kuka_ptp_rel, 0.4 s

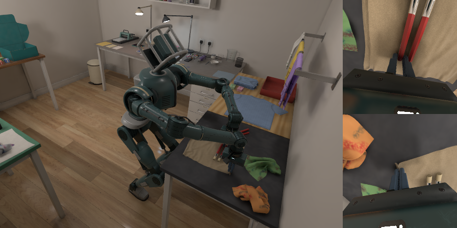R joints 98 21 -113 62 -74 73 127, 599 -157 782, 4 3 -100, -100 0 -4, 2. L joints 92 10 -101 71 95 -81 -31, 523 20 774, -1 0 -100, -100 1 1, 16. Torso joints 248. Base. Camera 635 -940 1592, -38 73 -57, 86 50 6

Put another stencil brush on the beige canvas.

R: PTP_REL {A1 0.02, A2 0.02, A3 -0.01, A4 0.05, A5 -0.01, A6 -0.01, A7 0.03}
R: GRIP(0.0)
L: PTP_REL {A1 0.27, A2 0.29, A3 0.14, A4 0.43, A5 -0.04, A6 -0.12, A7 -0.01}
L: GRIP(29.6)
